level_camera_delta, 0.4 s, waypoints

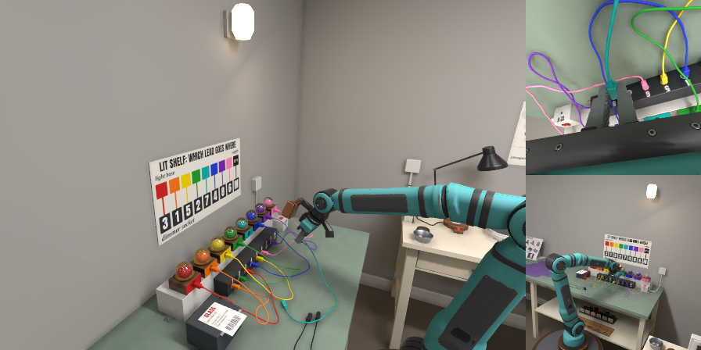R 154 571 985, -38 87 30, -61 0 -79, 12. Camera 681, 0 29 96, 100 -1 0

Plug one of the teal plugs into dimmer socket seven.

R421561549501477501488
